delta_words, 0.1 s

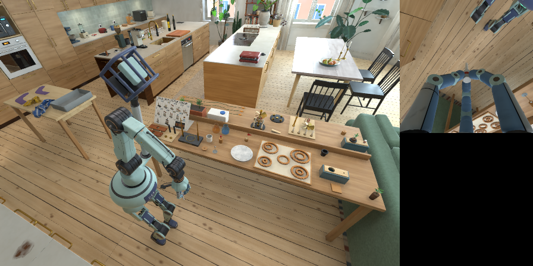R -147 936 537, 1 100 0, 22 0 98, 10, tips 0 -13 146, 12 7 146, -11 7 146. Base. Camera 1236, -3 66 75, 100 5 0

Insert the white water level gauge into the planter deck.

R left 1 close 10t499508496i491496496m511493493 B566500500
